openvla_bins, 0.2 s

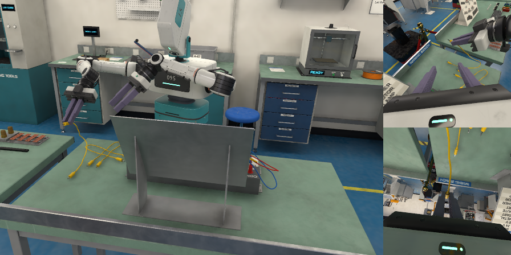R -508 -27 1276, -18 82 -54, 98 12 -15, 12. L -319 -91 1291, -70 71 -7, -46 -36 81, 70. Base. Camera 725, 3 -92 -39

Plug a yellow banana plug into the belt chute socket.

139 101 95 115 130 132 0 128 128 128 128 128 128 216 128 128 128
